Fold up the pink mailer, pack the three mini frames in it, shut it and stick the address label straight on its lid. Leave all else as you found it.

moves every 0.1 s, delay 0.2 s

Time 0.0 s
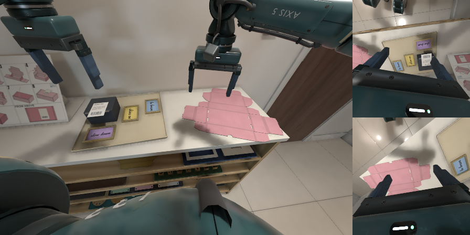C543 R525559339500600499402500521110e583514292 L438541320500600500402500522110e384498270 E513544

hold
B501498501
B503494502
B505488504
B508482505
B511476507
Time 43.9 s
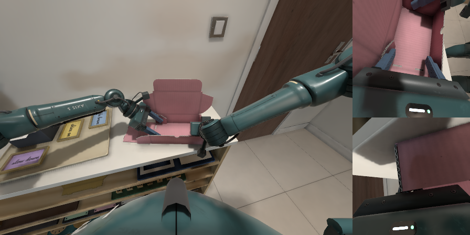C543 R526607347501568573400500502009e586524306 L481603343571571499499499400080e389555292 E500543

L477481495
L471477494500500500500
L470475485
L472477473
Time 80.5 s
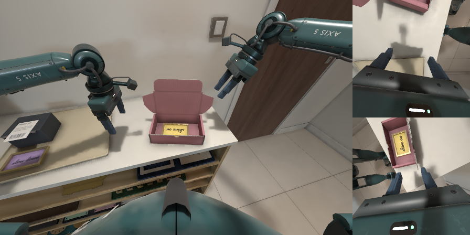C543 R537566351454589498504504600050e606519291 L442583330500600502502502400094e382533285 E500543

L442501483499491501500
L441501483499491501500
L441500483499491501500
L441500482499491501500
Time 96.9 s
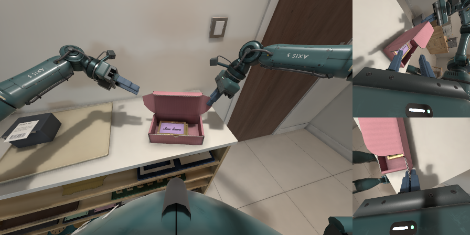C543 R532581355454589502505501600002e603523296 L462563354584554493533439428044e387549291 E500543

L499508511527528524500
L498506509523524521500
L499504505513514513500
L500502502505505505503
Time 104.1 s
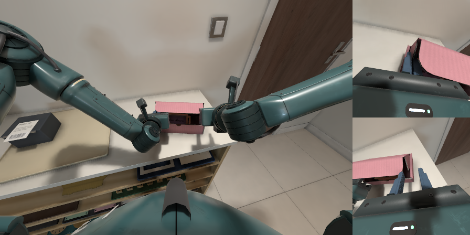C543 R530576336498564576599494508037e597509295 L477590357500532595600492503003e425519309 E500543

R497486503481472487509
R494488504481472488500
R490491506480472489509
R483497509479472490500
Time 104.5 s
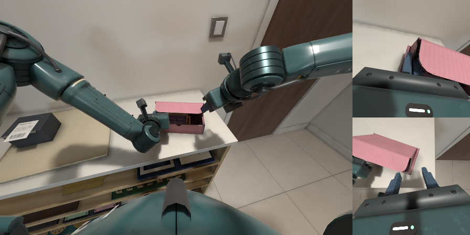C543 R528570337486584552586484548055e604503284 L477590357500532595600492503003e425519309 E500543

R478501512479472492508
R472504514478471493500
R469506516478472494509
R468506517479473495500
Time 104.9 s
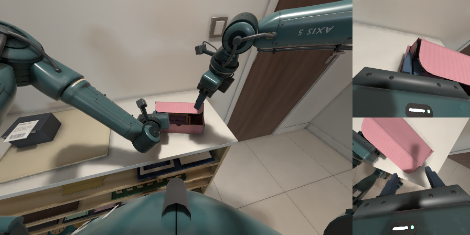C543 R521569342483597518558495581071e597504292 L477590357500532595600492503003e425519309 E500543

R471506517481475496500
R474508516483477496500
R478512514485480497496
R484517510489485498500
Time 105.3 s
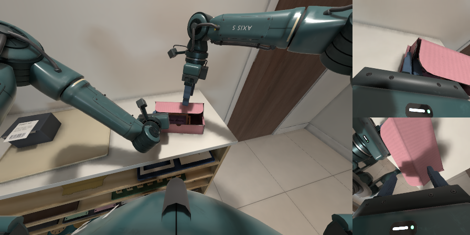C543 R508571348490598483524519595080e574513307 L477590357500532595600492503003e425519309 E500543

R490521507494491498500
R496521505499495498500
R499520503 L500500501500500499511
R501513502
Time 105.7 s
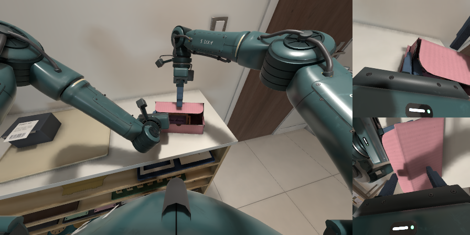C543 R502578352498595467506533594076e553524312 L477590357500532595600492503003e425519309 E500543

R500506501
hold
R500501500501501500497 L501500499
R500502500502500500497 L500497491
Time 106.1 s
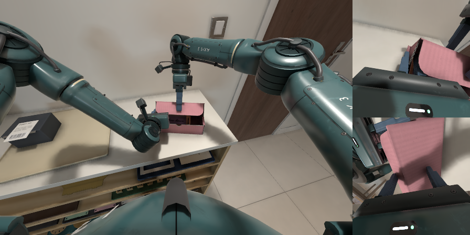C543 R502583352499595468505532595077e552526313 L477590358500532595600491503014e425519308 E500543

R501504499504500500500 L500494481
R500505499507500500500 L500490472e503493498
R500506499508500500500 L499487467501499500503e504491498
R500506499506500500500 L491482469e493487495
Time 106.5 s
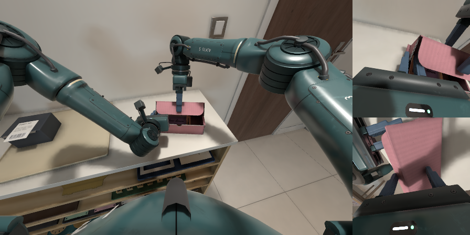C543 R502583352499596472505528596074e554526313 L477589352500533595600491503014e425519308 E500543

L481479476e481484489
L481484487e481486490
hold
hold
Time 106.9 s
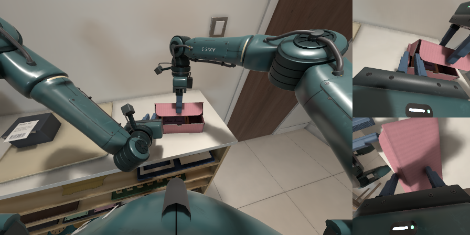C543 R502584351498598478505522597074e557523312 L472582341500532595600491503017e422514306 E500543

hold
hold
hold
R502505499505495500495 L485497502491499500504
